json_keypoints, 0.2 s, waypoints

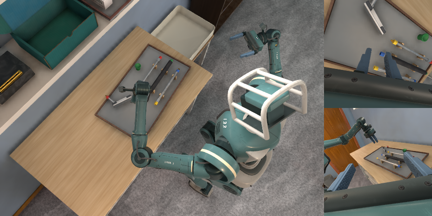R 300 -373 287, 52 85 -7, 85 -53 -7, 110. L 560 139 174, 29 -9 -95, 36 -91 20, 31. Base. Camera 149 535 1420, 20 -32 -93, -78 -62 5
{"right": {"points": [237.3, -474.7, 295.7, 245.3, -338.5, 291.9, 355.2, -407.3, 282.7]}, "left": {"points": [524.3, 149.3, 288.2, 568.6, 115.6, 178.9, 550.4, 161.6, 169.0]}, "base": [0.0, 0.0, 0.000]}

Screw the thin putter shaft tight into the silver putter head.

{"left": {"points": [552.2, 110.4, 255.8, 604.3, 116.4, 145.0, 571.0, 154.3, 142.9]}, "base": [0.5, -0.5, 0.000]}
